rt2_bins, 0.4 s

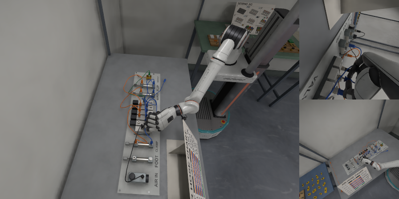R 669 561 88, 88 -27 -39, 33 94 9, 0, tips 24 50 155, 27 77 157, 10 64 89, -15 61 79, -31 60 72. Base. Camera 667 1008 903, -2 -60 -80, -100 -4 6

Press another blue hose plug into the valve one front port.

0 128 128 132 128 128 128 255 127 122 131 127 134 132 128 128 127 128 128 128 128 128 128 128 128 128
